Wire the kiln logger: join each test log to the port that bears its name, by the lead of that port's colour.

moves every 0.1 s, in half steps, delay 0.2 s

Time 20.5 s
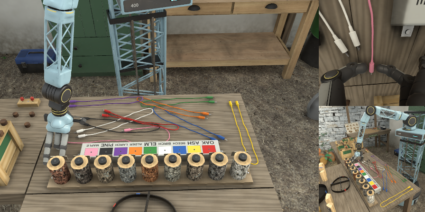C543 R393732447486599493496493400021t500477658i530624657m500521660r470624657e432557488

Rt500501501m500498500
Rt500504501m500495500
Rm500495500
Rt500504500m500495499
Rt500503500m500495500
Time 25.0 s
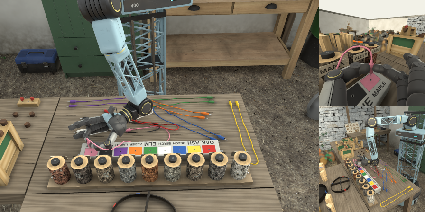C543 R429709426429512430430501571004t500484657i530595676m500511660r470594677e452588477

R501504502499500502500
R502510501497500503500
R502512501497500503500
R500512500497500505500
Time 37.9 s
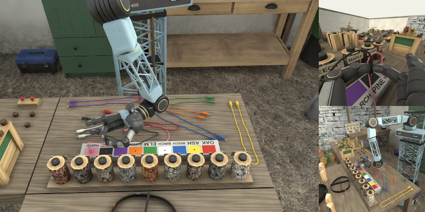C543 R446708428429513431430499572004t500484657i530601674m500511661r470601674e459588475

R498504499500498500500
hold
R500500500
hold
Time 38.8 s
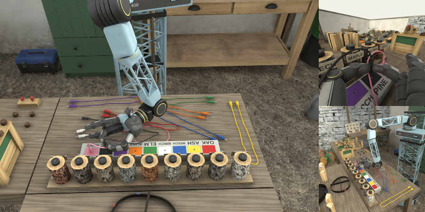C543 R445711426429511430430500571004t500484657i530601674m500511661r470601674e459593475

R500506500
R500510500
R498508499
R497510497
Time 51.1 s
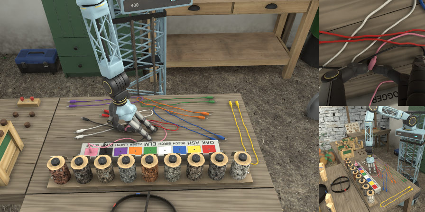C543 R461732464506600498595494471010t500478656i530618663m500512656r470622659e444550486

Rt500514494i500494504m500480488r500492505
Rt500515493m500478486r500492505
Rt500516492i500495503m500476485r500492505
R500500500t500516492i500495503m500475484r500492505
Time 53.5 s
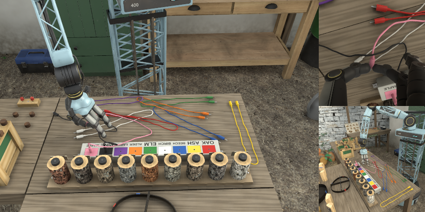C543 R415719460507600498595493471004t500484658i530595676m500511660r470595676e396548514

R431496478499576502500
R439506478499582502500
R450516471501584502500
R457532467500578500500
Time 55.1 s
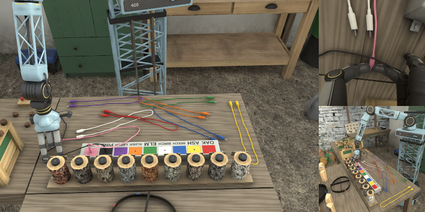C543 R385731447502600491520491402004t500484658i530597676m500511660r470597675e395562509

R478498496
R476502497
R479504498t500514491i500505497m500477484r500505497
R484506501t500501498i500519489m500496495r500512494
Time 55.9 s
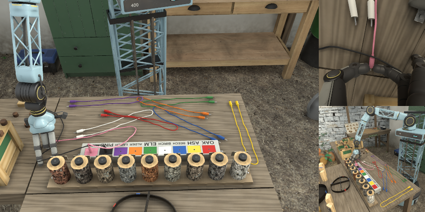C543 R380731446501600492522492403007t500482657i530611668m500513659r470611667e392564511

Rt500499499m500501500
R498498501
R502498501r500500501
R511498503r500498502
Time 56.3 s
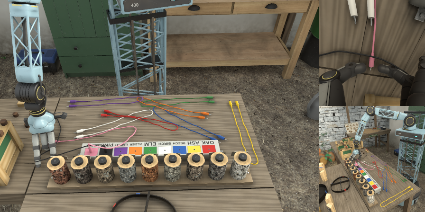C543 R379731446501600493521493402028t500474658i530624657m500525660r470630652e393564510

R524498505r500496504
R536500508r500496504
R546500509
R550500508
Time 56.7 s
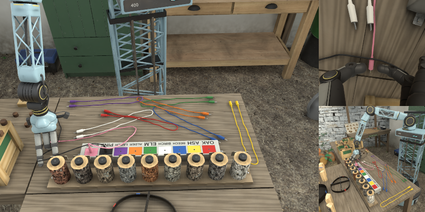C543 R383731446501600493520493402026t500474658i530624657m500524660r470626656e394563509

R551498510
R549498511
R540494509
R530488504
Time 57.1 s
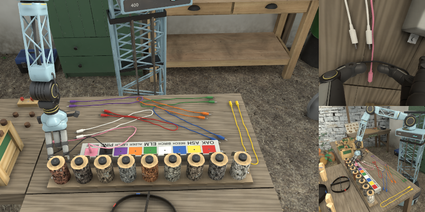C543 R393731449501600493519493402026t500474658i530624657m500523660r470625657e400559506

R516472504r500502498
R506456500
R500444500r500502497
R498440499r500502497
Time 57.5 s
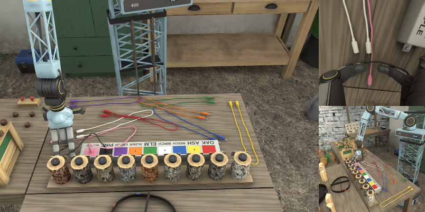C543 R398727450501600493519493402026t500474658i530624657m500523660r470625657e405555504

R497450497r500503496
R498464499r500503495
R496480499r500504494
Rr500505492
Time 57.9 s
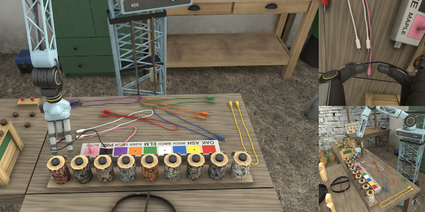C543 R398717449501600493520493402026t500474658i530624657m500523660r470622659e405545508

Rr500507490
R502500499r500509489
Rr500505494
Rr500501499
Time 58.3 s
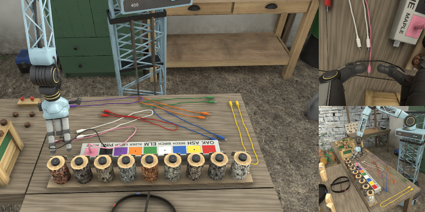C543 R398714449501600493520493402026t500474658i530624657m500523660r470624657e405543509

Rr500499500
hold
Rr500502498
Rr500503497
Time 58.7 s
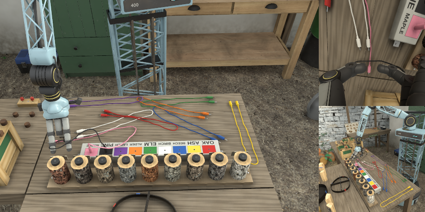C543 R398714449501600493520493402026t500474658i530624657m500523660r470623659e405543509

R499500502502500499500
R498496507506500500500
R496494514516500504500r500503497
R492488521529500506500
R489486528542500509500r500503497
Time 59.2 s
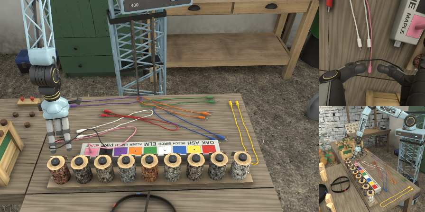C543 R397714450501600495519494402026t500474658i530624657m500523660r470620661e405543509

R486484531548500509500r500504496
R486484529553500510500
R486484523553500512500r500504496
R493486512553500512500r500503497
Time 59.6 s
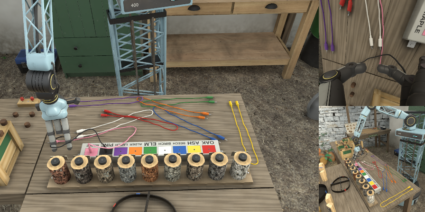C543 R395711455497598518519518404026t500474658i530624657m500523660r470619662e411547503

R498490494551500510500r500503497
R503492480545498510500
R505496482533498507500r500505496
R505494488521500506500r500506495
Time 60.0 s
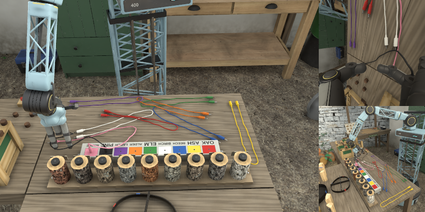C543 R393708459490582556516557419026t500474658i530624657m500523660r470616664e420562492

R501478496509500504500r500505496
R499456498r500505496
R500424500r500505496
R501408502r500505496
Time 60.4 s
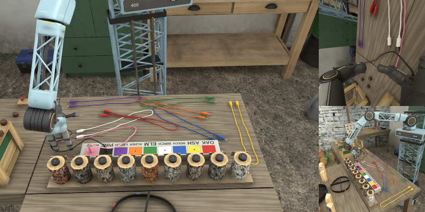C543 R393705457486571569514570430026t500474658i530624657m500523660r470619662e425573487

R500420500
R500450500
R500478500r500502498
hold
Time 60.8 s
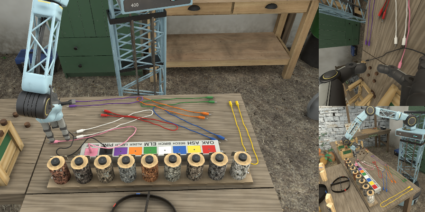C543 R393688457486572568514570430026t500474658i530624657m500523660r470623658e426559490

hold
R499502502r500502498
R500504515493496496500
R501508531485490490500t500504499i500497502m500494498r500500499
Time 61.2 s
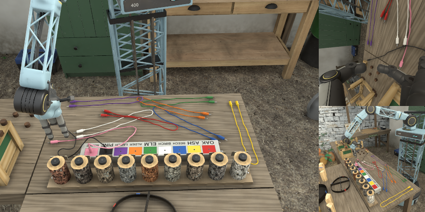C543 R393685457486571569514570430026t500474658i530624657m500523660r470623659e426557490

R502510549475486484500t500501500i500500499m500499500r500502498
R503516560465482481500t500503499i500500501m500496499r500502498
R503516566461478480500t500507497i500497503m500490496r500501499
R502518570460476483500t500500499i500501500m500499500r500504496
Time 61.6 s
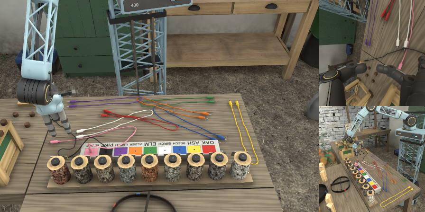C543 R393688462487579560523562425021t500476657i530622658m500520659r470620661e423547496

R503520574458474483500t500499501i500502499m500503502
R503520574458474483500r500505496
R503520574456474486500e450444585
R501522575457472488500r500505496e445460585
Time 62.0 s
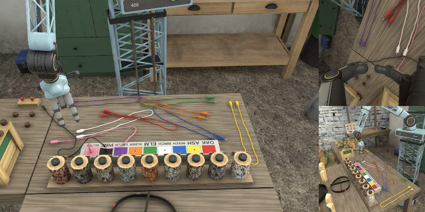C543 R394692477490594533544534417017t500478656i530624658m500518658r470619662e414528512

R502520564462476490500e459474566
R503514547471482494500m500501500e483484534
R501508527482490497500e497492511
R501504510493496498500r500502498e499498502
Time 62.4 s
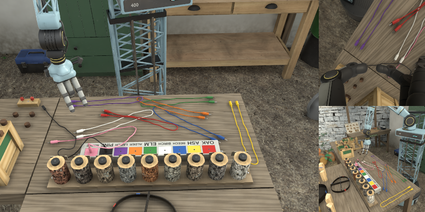C543 R395697491495600501562504422021t500477658i530624658m500521660r470624658e405518528

Re498502501
hold
hold
hold
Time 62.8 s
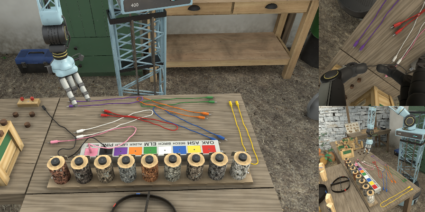C543 R395698495497600493566497425022t500476658i530624658m500522660r470623659e405517530

R500500500500498500500
R500500500501494502500
R500502500501492502500
R500502500501488502500
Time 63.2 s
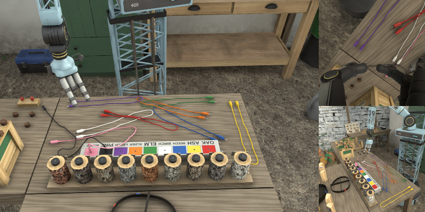C543 R395698495497600493567497426022t500476658i530624658m500522660r470623659e405517530

R497502503502484501500
R497502503502482501500
R497502503501478502500
R499504502501474504500
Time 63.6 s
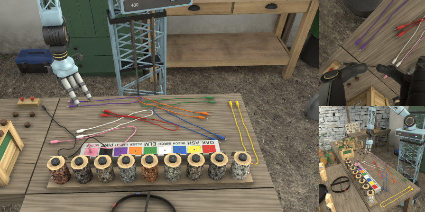C543 R395698495496600494574499433022t500476658i530624658m500522660r470623659e405518529

R499504502501470504500
R496504501503468503500
R495504504503464503500
R495504504504462505500
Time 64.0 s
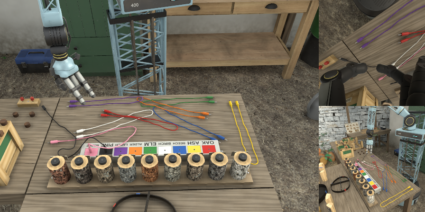C543 R394699495495600494586501449022t500476658i530624658m500522660r470623659e405518528

R499504502504458505500e514502483
R499506502504454505500
R495506504504452505500
R495506504504450505500
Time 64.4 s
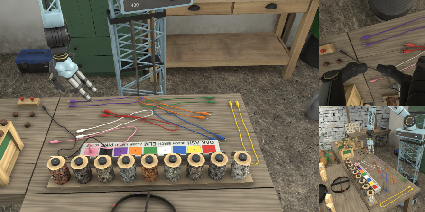C543 R393700496494600495597505478022t500476658i530624658m500522660r470623659e405519527

R495506504506448505500
R495506504506446505500
R493508504506442505500e511506486
R497508503506440507500e519504480
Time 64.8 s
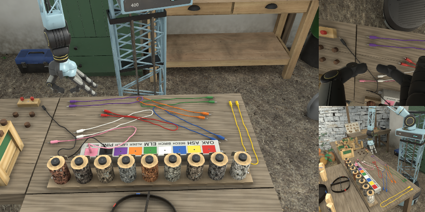C543 R392702497492600496598509516022t500476658i530624658m500522660r470623659e405520526

R498506501506438507500e512504484
R495506504506438507500
R495508504507436504500e505506488
R498508501508434506500e497508497
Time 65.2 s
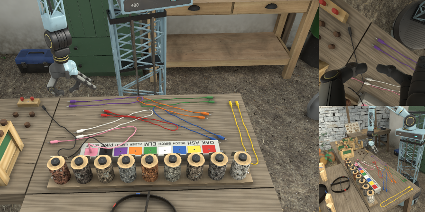C543 R391703498490599496580511559022t500476658i530624658m500522660r470623659e407521524

R494506502508432506500e501506496
R495506504508430506500
R498508501510430505500e505506490
R497508503510430505500
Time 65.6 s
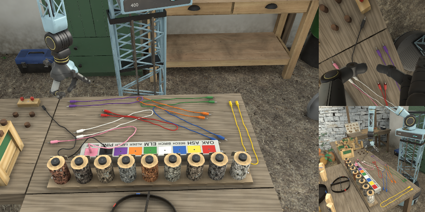C543 R390705498488599496540509591022t500476658i530624658m500522660r470623659e408523522

R499508502509428504500
R499508502509428504500e505506488
R499508502510428505500e502508491
R497508503510428505500e502508491
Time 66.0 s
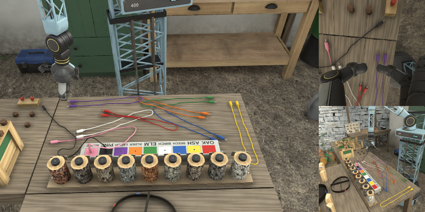C543 R390707499487599496487502599022t500476658i530624658m500522660r470623659e409524519

R499508502512428505500e504508491
R501508502511428503500e505506490
R499508504511428503500e505506490
R499506504509428504500e505506490
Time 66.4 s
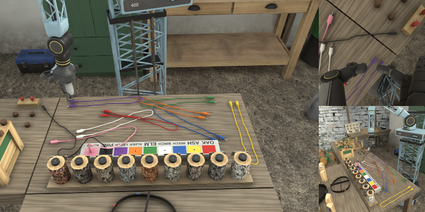C543 R389709499486599496437494577022t500476658i530624658m500522660r470623659e410526517

R501508504509428504500e505506490
R503508503511430503500e505508490
R501508504511432503500
R499506504511434503500
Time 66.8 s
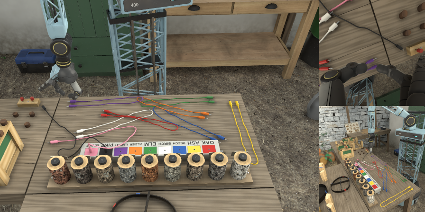C543 R389711500486599496406488532022t500476658i530624658m500522660r470623659e411527515

R501506504511434503500
R502506501509436504500
R501506504509438502500
R500506506511440501500
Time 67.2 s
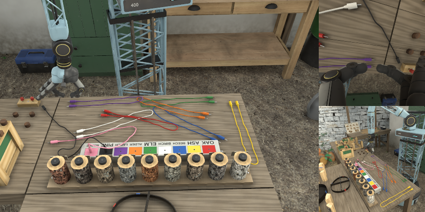C543 R389712501485599497403485481022t500476658i530624658m500522660r470623659e413529512

R501506504511442501500e504506493
R503506503509444502500
R501506504509446502500
R502506506509450502500
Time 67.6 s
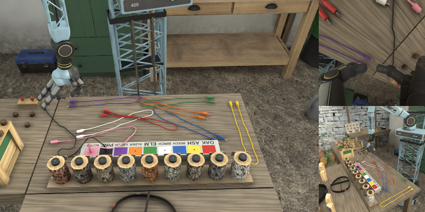C543 R390714502486599497421487439022t500476658i530624658m500522660r470623659e413530511

R503504503507452502500
R501504504507454502500
R501504504508456500500
R503504503508460500500
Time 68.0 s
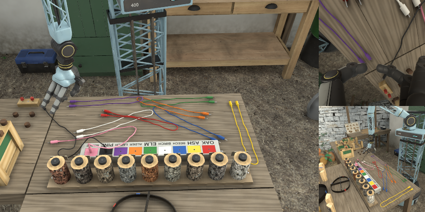C543 R390715503485599497450490414022t500476658i530624658m500522660r470623659e414531509

R501502504506464500500
R501502504504468501500
R501502502504470501500
R501504502504472501500e499504498
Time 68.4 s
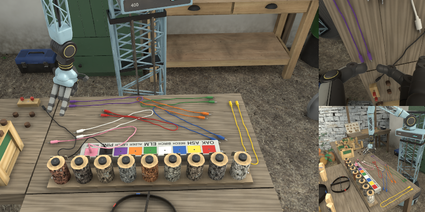C543 R390715504486599498478495403022t500476658i530624658m500522660r470623659e416532508

R501502502504476501500
R501502504504480501500
R502502501502484501500
R501502502502488499500
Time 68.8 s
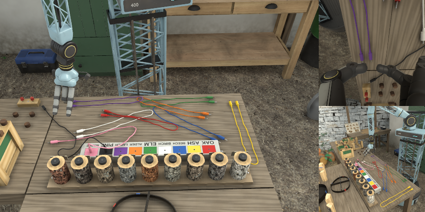C543 R390716504486599499498498400022t500476658i530624658m500522660r470623659e416533507

R499500502502490499500
hold
R502500499500498500500
hold
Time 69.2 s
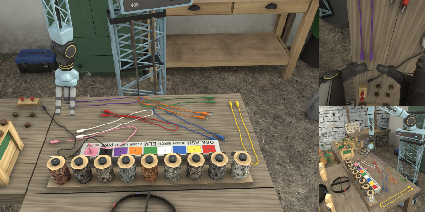C543 R390716504486599499507500400022t500476658i530624658m500522660r470623659e416533507

hold
R509504502t500502500m500498500r500502498
R520512503i500501499m500497499
R528522504t500505498i500498502m500492497r500499501
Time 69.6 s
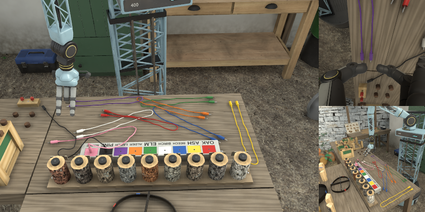C543 R390716504486599499507500400022t500476658i530624658m500522660r470623659e416533507

R533530505t500501500i500501499m500499500r500502498
R528538504500502500500i500502498r500504497
R522544504m500503502e500542477
R513542502i500503497r500502498e493542483
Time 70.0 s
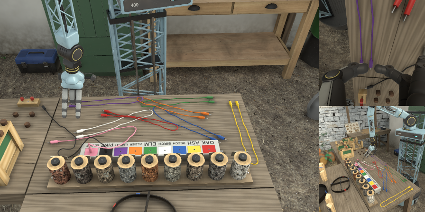C543 R397722505486599499507500400014t500479657i530622659m500517659r470622660e418537503

R507536502r500501499e490536488
R504526499e493526492
R500516500e494518495
R491506498e490508503
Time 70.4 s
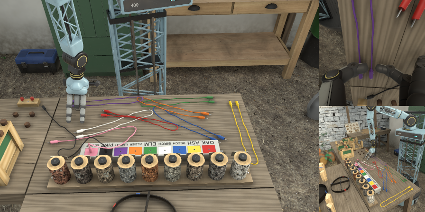C543 R399730506486599499506500400017t500479658i530622659m500519660r470625657e418546499

R481502499
R471502500i500502498
R465502500i500503498
R468504499i500503497
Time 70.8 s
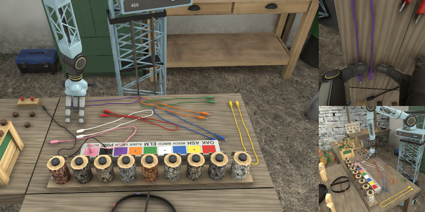C543 R396732505486599499506500400017t500479658i530623659m500519660r470625657e416548499

R475504499i500503497
hold
R496502499t500499501i500500499
Ri500499501
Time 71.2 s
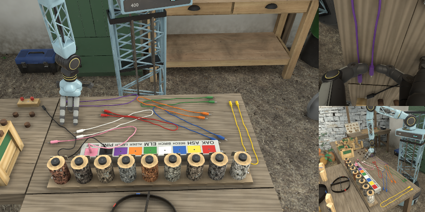C543 R391732505487599499506500400017t500479657i530625656m500519660r470625657e411548502

Rm500501501
hold
R498502499
R491500498t500498501m500502501
R489500499t500502501m500498501
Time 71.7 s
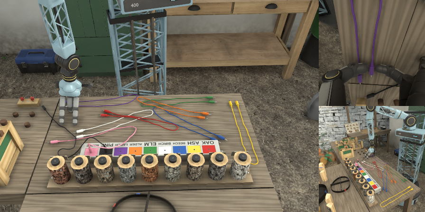C543 R390732505486599499506500400017t500479657i530625656m500519660r470625657e411548502

R494502500t500505500m500495500
hold
Rt500504500m500495500
Rt500503500m500495500
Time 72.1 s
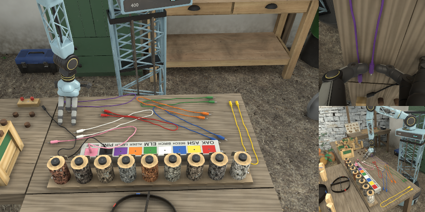C543 R389732505486599499506500400014t500480658i530625657m500517660r470625657e410548503

Rt500504497i500498502m500491495r500498502
Rt500512493i500493506m500479487r500493506
Rt500520487m500470477
Ri500493506m500470478r500492506
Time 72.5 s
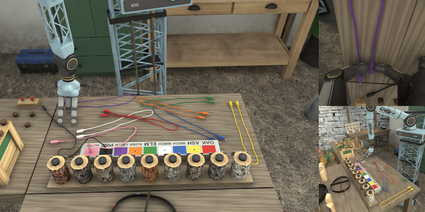C543 R389732505486599499506500400007t500483658i530625657m500513660r470624657e410548503

R501502502t500520488i500492506r500492506
Rr500492506
Ri500492506m500469478r500492505
R501502502502500501500r500492505
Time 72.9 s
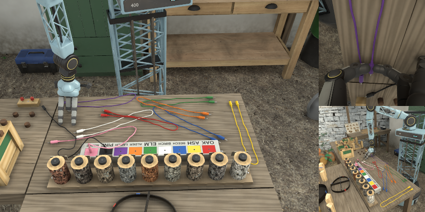C543 R389732505487599498506499400004t500485657i530622659m500512659r470615665e409548503

Rt500520487i500492506r500492505
Rr500492505
hold
Ri500492506m500468477r500492505
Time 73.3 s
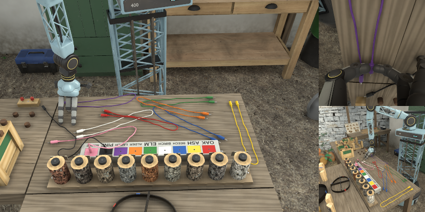C543 R389732504486599497506498400004t500485657i530620661m500512659r470609669e409548503

R501494504
R501476504
R512450492501506502500i500492505m500468476
R531424472493516506500i500492505
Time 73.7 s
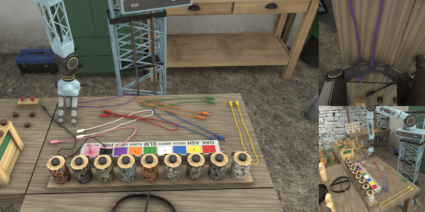C543 R389731504486599497506498400003t500485657i530617663m500512660r470605672e409547504

R552426456482532511500i500492505
R566446441471550515500i500492505
R571466438461560516500i500492505e560482478
R568478441454562515500i500491504e536502479
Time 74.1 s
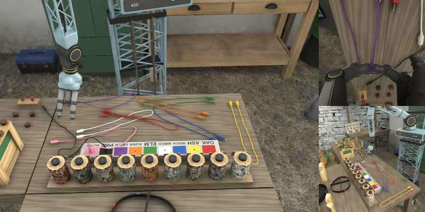C543 R394718499481598493494492401003t500485657i530607670m500512660r470600674e420535504

R567482443450562513500e515520481
R566486441446560509500
R568490441443556504500i500498501
R568490441438554501500
